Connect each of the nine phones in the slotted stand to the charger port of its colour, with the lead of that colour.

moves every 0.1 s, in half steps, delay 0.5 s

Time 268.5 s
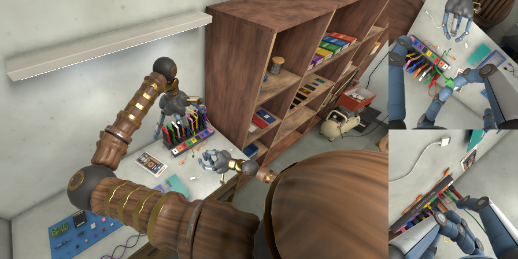C548 R505721401420536547471407522000t500533617i522500679m501492651r478500679e648677312 L479647401511599507552500415010t500515661i616500677m500485661r371500671e434603302

R479510513
R486504509t500502504
hold
Rt500502505
hold
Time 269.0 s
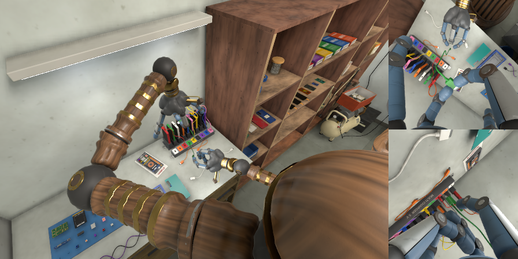C548 R496726407421536549470407521000t500533617i522500679m501492651r478500679e638679317 L479647401511599507552500415010t500515661i616500677m500485661r371500671e434603302

hold
R502500500i488500498r511500499
Ri484500494r515500495
Ri483500493r516500494
Ri483500491r518500491
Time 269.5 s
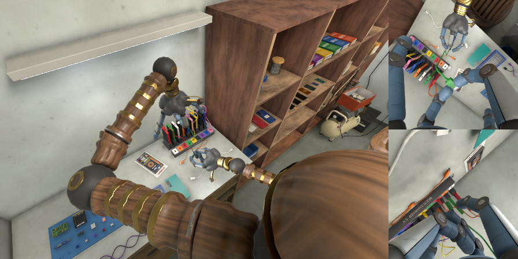C548 R492727409421536549470407521000t500533617i522500679m501492651r478500679e635679321 L479647400511599507552500415010t500515661i616500677m500485661r371500671e434603302

Rt500502504i482500490r518500490
Ri482500489
Rt500502505r517499489
hold
hold
R500492502498502500500r518500489 L498498498504498498500
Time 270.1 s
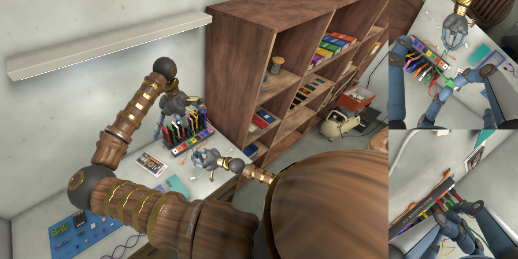C548 R492727409421536549470407521000t500533617i510500675m501492651r489500676e635679321 L479647401511599507552500415010t500515661i616500677m500485661r371500671e434603302

R496486506498506498500 L490496496508496494500
R492480510496508496500 L478496493512492491500
R487474513494510494500 L468496491515490487500
R483466517494512492500 L462496488519488483500
R481460523494514490500 L458496488523484479500
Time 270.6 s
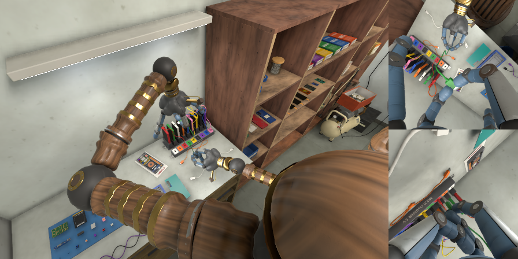C548 R492727409421536549470407521000t500533616i509500676m501492651r490500677e635679321 L479647401511599507552500415010t500515661i616500677m500485661r371500671e434603302

R481460525494516490500 L454496488525484479500
R481458525492516490500 L454496488525484479500e511554424
R481458525492516490500 L456500488525484479500
R479456527492516492500 L456502488525484479500
R477456529494514492500 L459512486525484479500
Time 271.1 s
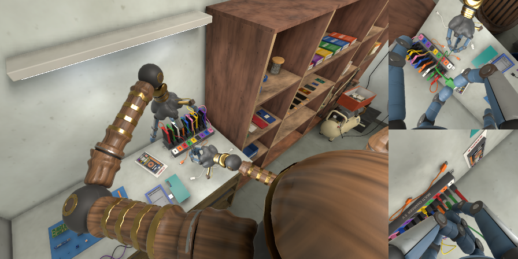C548 R489722413427542553468409527000t500533617i509500676m501492651r490500677e630680322 L472647399520596520559505419010t500515661i616500677m500485661r371500671e433611289

R474454533494512492500 L459524484525482481500
R470454537494510494500 L459540482523482481500
R468452543496508496500 L461552482523484479500e564574449
R466452545498506496500 L465562482525484479500e572576455
R464454548498506496500 L465566482525484481500
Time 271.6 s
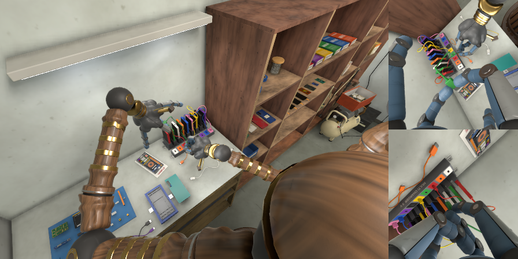C548 R483711420440552561465415538000t500533616i509500676m501492651r490500677e621680335 L459646397533583545572509431010t500515661i616500677m500485661r371500671e438627268

R462462550496504496500 L467566486523484481500
R458476552496504498500e447462574 L468564493521484481500
R453496556 L474560499519486483500
R451510558 L480556503519488485500
R454520552500500500500 L486546507515488489500
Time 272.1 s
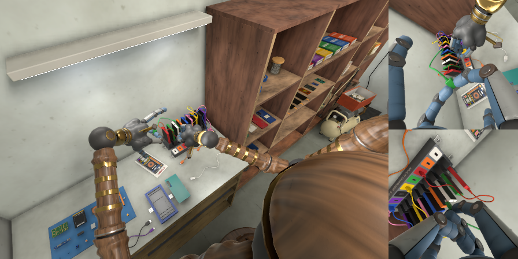C548 R474699431449557564464418544000t500533617i509500676m501492651r490500677e608676354 L447658393539562568583508445010t500515661i616500677m500485661r371500671e455648253

R460526542 L490534510510490490500
R473522529 L494522508508494492500
R483516519 L498516506506496496500
R494506510
R502502500 L504498498500498500500
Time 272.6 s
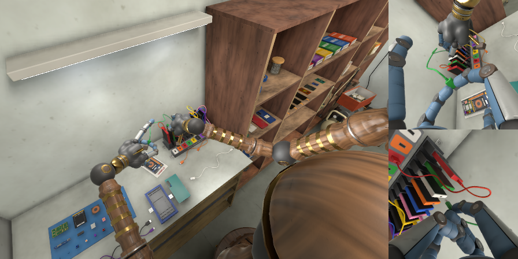C548 R461695446452559565464420547000t500533617i509500676m501492651r490500677e594667371 L438674392538539584591503458010t500515661i616500677m500485661r371500671e475663251

R504498498
L504498500
Le486492499
R502502500
R502510498500502500500
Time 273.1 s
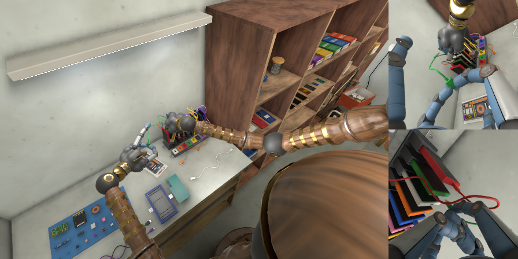C548 R453701454453560565464420547000t500533617i509500676m501492651r490500677e587661377 L436681395535531589593500463010t500515661i616500677m500485661r371500671e480667253

R504516498
R504516500
R504512500
R504510498
R506510498
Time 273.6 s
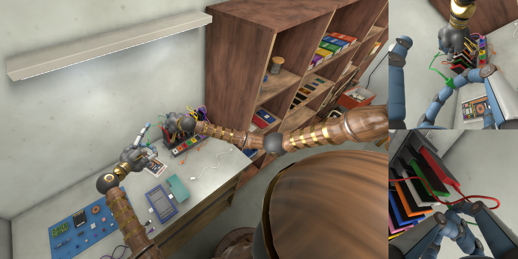C548 R453701454452560565464420547000t500533617i509500676m501492651r490500677e587661377 L436681395534531589593500464010t500515661i616500677m500485661r371500671e480666253

R506512498
R504514498
R504512498
hold
Rt500502504
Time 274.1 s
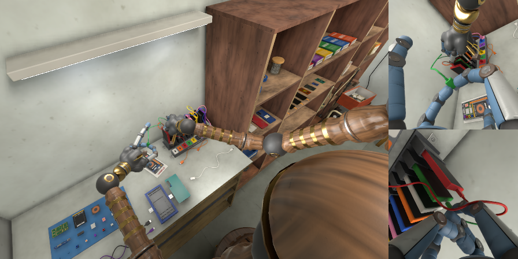C548 R453705454453559565464420547000t500533617i509501676m501492651r490501677e586661376 L436681395534531589593500464010t500515661i616500677m500485661r371500671e480666253

hold
Rt500502505
hold
R506510500
R508514500
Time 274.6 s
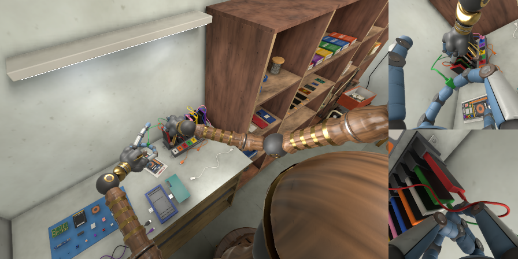C548 R453706454453559565464419547000t500533617i509504676m501492651r490504676e586661376 L436681394535531589593500464010t500515661i616500677m500485661r371500671e480666253

R510520498
R508524498
R508524498
hold
R506514500
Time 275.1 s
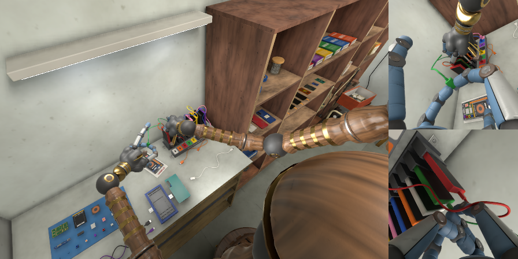C548 R453706454453559565464419547000t500533616i509504676m501492651r490505676e586662376 L436680394534531589593500464010t500515661i616500677m500485661r371500671e480666253

R504506500
R504498502
R502492502
R504492502
R504494500
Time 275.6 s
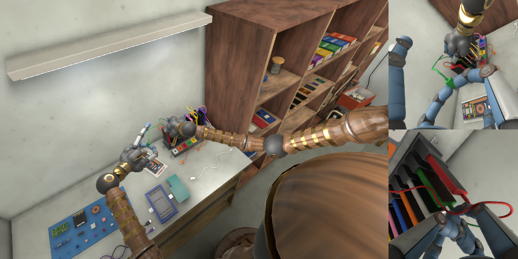C548 R454708454452559566464419547000t500533617i509507676m501492651r490507676e587662375 L436680394534531589593500464010t500515661i616500677m500485661r371500671e480666253

hold
hold
hold
hold
hold
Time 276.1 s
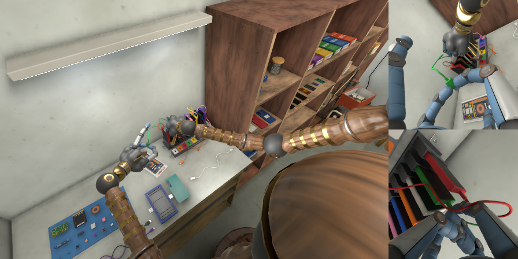C548 R453707454453560565464420547000t500533617i509501676m501492651r490501677e586662376 L435681395534531589593500464010t500515661i616500677m500485661r371500671e480666253

hold
Ri511500501r489500501
L504498498
Ri511500501r489500501
Ri510500502r492500501
Ri502500502r500499501
Rt500502504i499500502r503499501
Ri493499501
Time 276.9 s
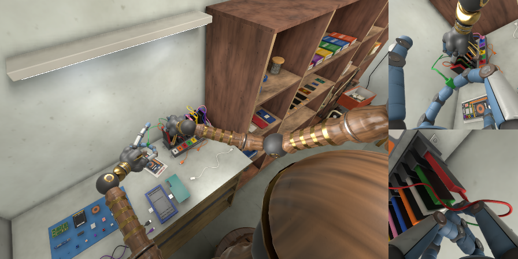C548 R453707454453560565464420547000t500533616i511501675m501492651r488501676e586662376 L436681395534531589593500464010t500515661i616500677m500485661r371500671e480666253

Rt500502505i496499501r503500500
Ri498500500
hold
hold
Rr500500501
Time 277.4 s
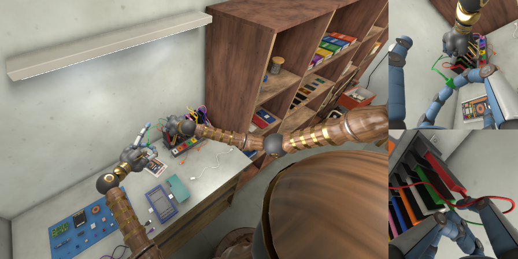C548 R453706454453560565464420547000t500533617i520501678m501492651r481500678e586662376 L436681394534531589593500464010t500515661i616500677m500485661r371500671e480666253

hold
R510490490
R517480481t500502504i500499500
R526470465500498502500
R534458451498496504500t500502505e537524480
R539454440496488508500 L512500505
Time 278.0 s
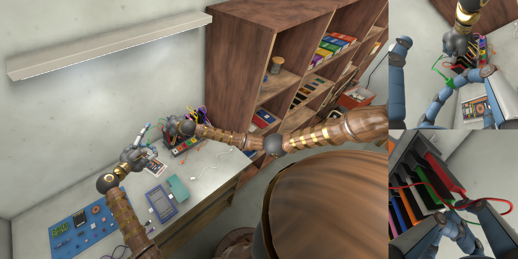C548 R453706454453560565464420547000t500533617i517501679m501492651r482500679e586662376 L436681394534531589593500464010t500515661i616500677m500485661r371500671e480666253

R539454436493480514500 L520504511
R539456432489474518500 L533510522498502502500
R537456430489470520500 L545514530
R537456430489470520500 L556520539498502500500
R535454430489470520500 L564526545e513508521
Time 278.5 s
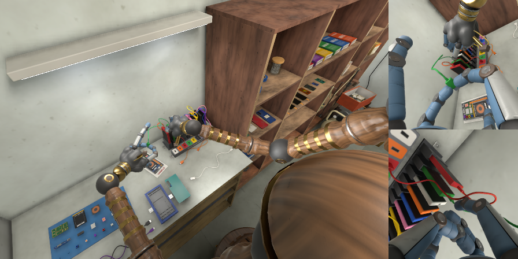C548 R459699445450559563464420547000t500533617i517500679m501492651r482500679e593666372 L436681395535531589593500464010t500515661i616500677m500485661r371500671e480667253

R535454430489468522500t500502504 L562524543498500500500
R535456430489468522500 L556520537496500500500
R531460439491474518500t500502505 L545514528
R524470455493480514500 L529510519500500502500
R513482473496486510500 L518506509500502502500
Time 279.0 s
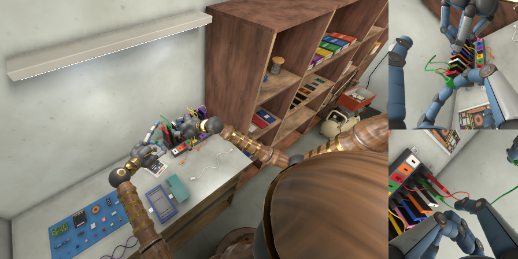C548 R469687426427555542465419546000t500533617i517500679m501492651r482500679e611676357 L447685403536532588593500462010t500515661i616500677m500485661r371500671e483668256

hold
R502498498 L502498500
hold
hold
Rt500502504
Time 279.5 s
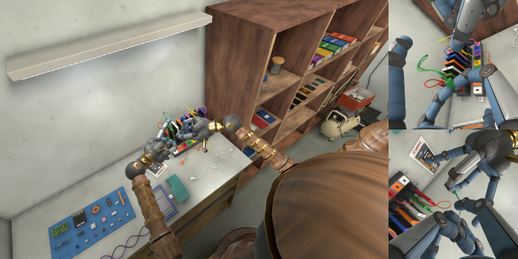C548 R476677410413545519467417545000t500533616i517500679m501492651r482500679e620679343 L458690411537533587592499461010t500515661i616500677m500485661r371500671e487670261

hold
R506500498t500502505 L504496498
hold
hold
R486506501500502500500
R468512503500506500500
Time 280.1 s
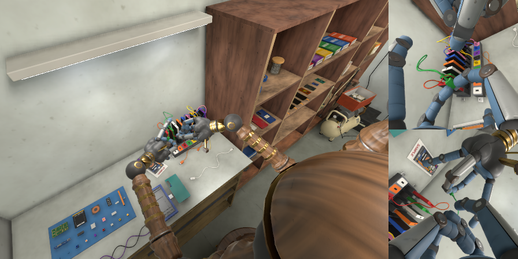C548 R476676409412544517468417545000t500533617i517500679m501492651r482500679e620679342 L458690411537534587592499461010t500515661i616500677m500485661r371500671e486670261

R458518504500506500500
R454520506500506500500
R456520508t500502504
R464518508
R474512507502500500500t500502505
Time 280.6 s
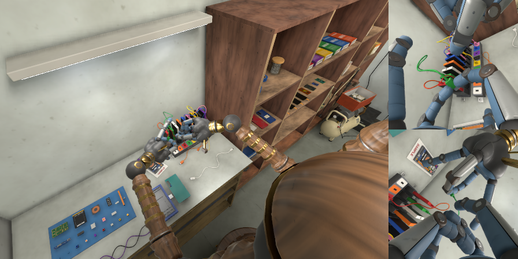C548 R474678409412544518468417546000t500533617i517500679m501492651r482500679e620679342 L458690411537534587592499461010t500515661i616500677m500485661r371500671e486670261

R484508503
R494504500500500500500
hold
R504498500
hold
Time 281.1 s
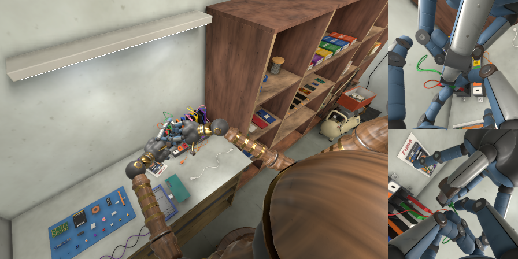C548 R461683411413544521469417547000t500533617i517500679m501492651r482500679e615678351 L458690411537534587592499461010t500515661i616500677m500485661r371500671e487670261

hold
Rt500502504
Ri482500491r519500490
Rt500502505
Ri483500491r518500491
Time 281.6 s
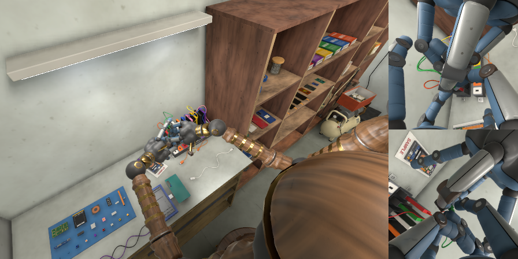C548 R459684412413544521469417546000t500533617i517500679m501492651r482500679e613677353 L458690411537534587592499461010t500515661i616500677m500485661r371500671e487670261

Ri481500489r518499489
Ri481501488r519499488
hold
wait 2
Rt500502504i481500487
hold
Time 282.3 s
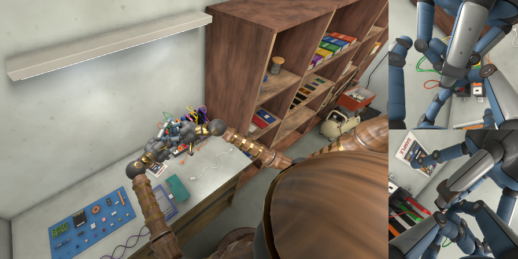C548 R459684412413544521469417546000t500533616i511500676m501492651r491500676e613677353 L458690411537534587592499461010t500515661i616500677m500485661r371500671e487670261

hold
Lt500493495m500511492
Lt500499500m500501500
Lt500501500m500499500
Lt500502500m500498500
Lt500502499m500498499
Lt500503499m500498499
Lt500507500i512500494m500493500r493500495
Lt500506501i517500491m500493501r489500491
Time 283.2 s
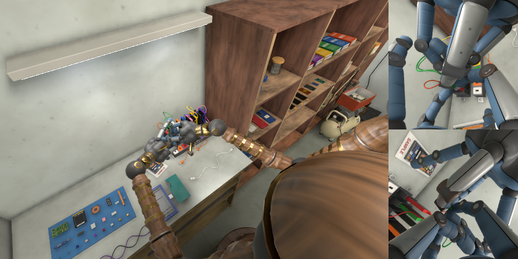C548 R459684412413544521469417546000t500533616i510500676m501492651r491500676e613677353 L458690411537534587592499461010t500515661i616500677m500485661r371500671e487670261

Li517500490r491500493
Lt500502501i516500489m500497501r495500496
Li514500489r495500496
Li511500491r488500490
hold
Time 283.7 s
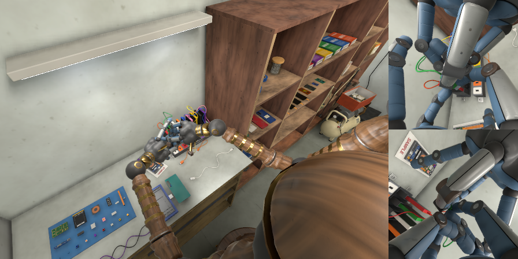C548 R459684412413544521469417546000t500533617i510499676m501492651r491500676e613677353 L458690411537534587592499461019t500520661i618500676m500481661r370500670e487670261

Li503500497r491500492
L502494494i502500499r497500497
L497488484
L491482472e499498486
L488474461e499500480
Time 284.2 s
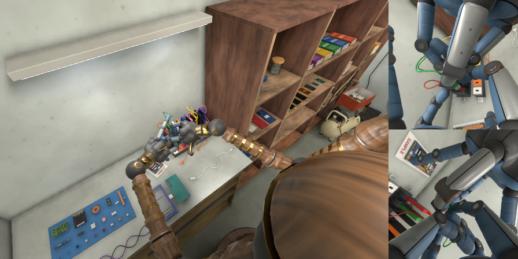C548 R459684412413544521469417546000t500533616i510499676m501492651r491500676e613677353 L458690411537534587592499461029t500524662i642500660m500475662r363500665e487670261

L482478457496500506500e491496478
L472490459489502518500
R508506504502504498500 L459508466481506531500
R517522513504508496500 L451528474472508545500
R531540521508516494500 L447540478466510555500
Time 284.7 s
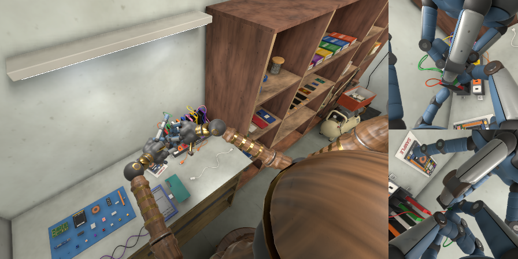C548 R459684412413544521469417546000t500533617i510499676m501492651r491500676e613677353 L457688408537534587592499461029t500524663i647500657m500475662r354500658e487671259

R547558530512524491500 L447544480463510558500e420452498
R553568534515528489500 L447544480463510558500e428452503
R556570539517530487500 L447544480465508559500e439458511
R556572539517532487500 L455538482470506551500
R554574538517532489500 L467528486476506539500
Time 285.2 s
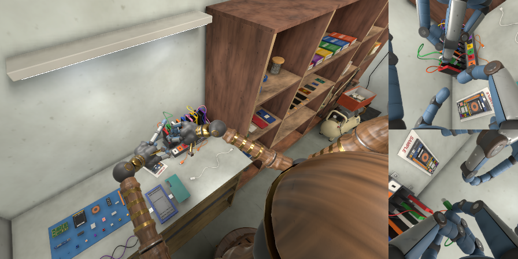C548 R461686413414545524469417546000t500532617i510499676m501492651r491500676e614677352 L447689398529553580589514457029t500524663i646500658m500475662r354500658e480667253

R552572540515530489500 L480518493485504525500
R548570544515528489500 L494506496491500512500
R536568550512522491500 L504500498
R519564559508516494500
R505552560504508496500
